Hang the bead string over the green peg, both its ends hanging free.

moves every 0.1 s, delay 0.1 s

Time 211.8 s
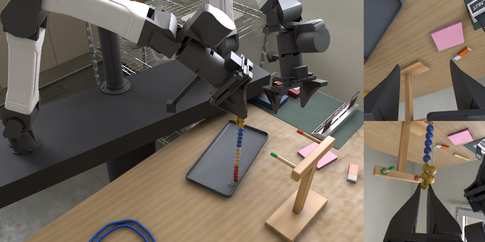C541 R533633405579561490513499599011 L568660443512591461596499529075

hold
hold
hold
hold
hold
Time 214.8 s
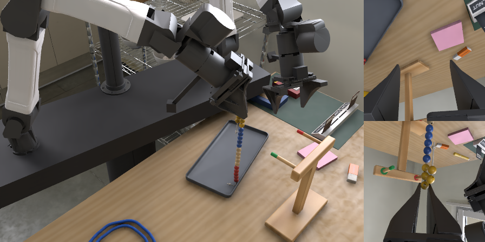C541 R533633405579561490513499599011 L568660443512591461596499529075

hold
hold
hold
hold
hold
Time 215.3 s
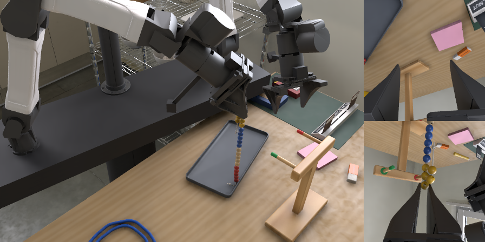C541 R533633405579561490513499599011 L568660443512591461596499529075

hold
hold
hold
hold
hold
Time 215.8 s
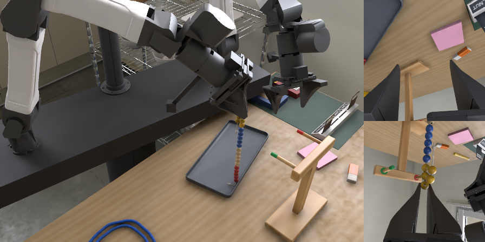C541 R533633405579561490513499599011 L568660443512591461596499529075

hold
hold
hold
hold
hold
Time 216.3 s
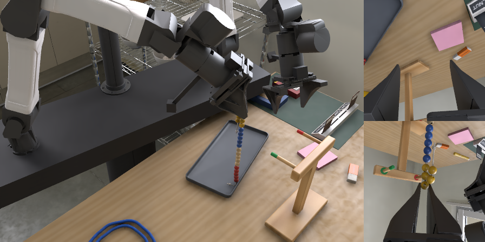C541 R533633405579561490513499599011 L568660443512591461596499529075

hold
hold
hold
hold
hold
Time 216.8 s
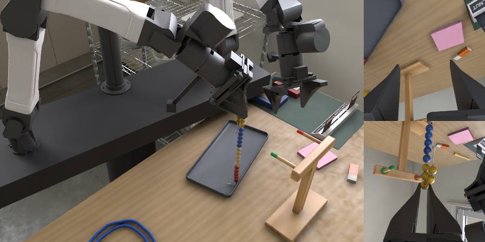C541 R533633405579561490513499599011 L568660443512591461596499529075

hold
hold
hold
hold
hold
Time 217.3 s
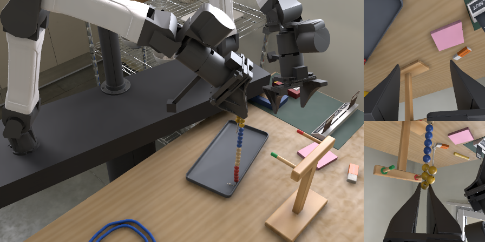C541 R533633405579561490513499599011 L568660443512591461596499529075

hold
hold
hold
hold
hold
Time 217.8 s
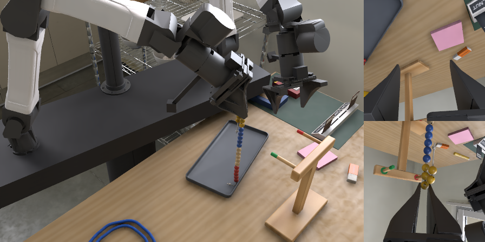C541 R533633405579561490513499599011 L568660443512591461596499529075

hold
hold
hold
hold
hold
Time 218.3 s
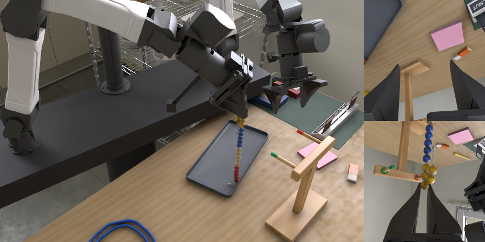C541 R533633405579561490513499599011 L568660443512591461596499529075

hold
hold
hold
hold
hold
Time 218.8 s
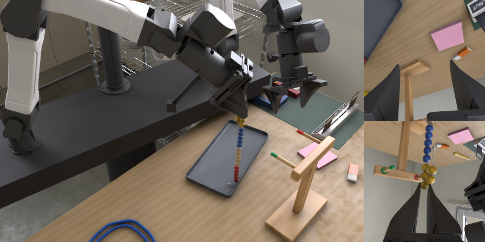C541 R533633405579561490513499599011 L568660443512591461596499529075

R504494496499499499500
R507498494499499500500
R514494489499498498500
R521488483499498496500
R527483477500498495500
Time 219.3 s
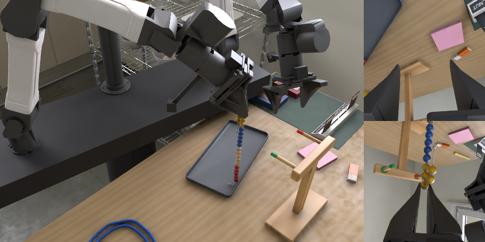C541 R534631404580560490512500599011 L568660443512591461596499529075

R531480473499498494500
R534480471499498494500
R535482471499498495500
R534487470499498496500
R533494469500498498500
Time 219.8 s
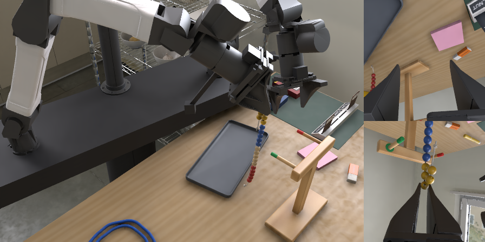C541 R546622395585551490512500599011 L568660443512591461596499529075

R531500467500498499500
R528504464500498500500
R515501462500498499500
R499497461499498498500
R483500462
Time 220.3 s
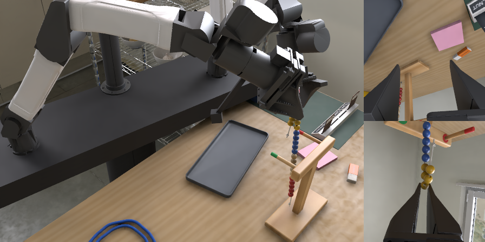C541 R556618383588546489513500599011 L568660443512591461596499529075

R475503463
R469509467
R467508471499497499500
R471504474
R475502477497496494500
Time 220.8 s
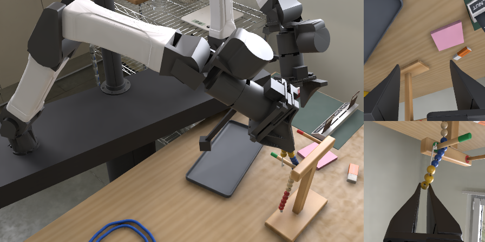C541 R547628370585552489514498599011 L568660443512591461596499529075

R480506480
R484515483496497494500
R489531487497497497500
R493544492498498499500
R498547498499499499500
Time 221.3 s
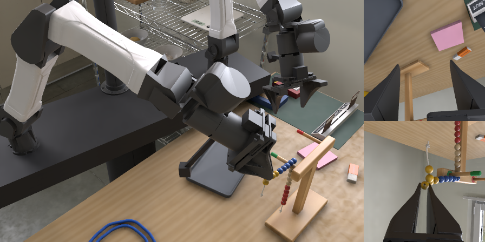C541 R539639364584553490512498599011 L568660443512591461596499529075

R504550504499500499500
R509554509500501500500
R514556515
R521547517500502500500
R527533520499501498500
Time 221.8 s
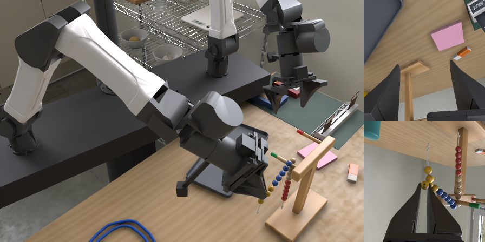C541 R540653366584553490512499599011 L568660443512591461596499529075

R526522517
R522513510
R518506502
hold
hold
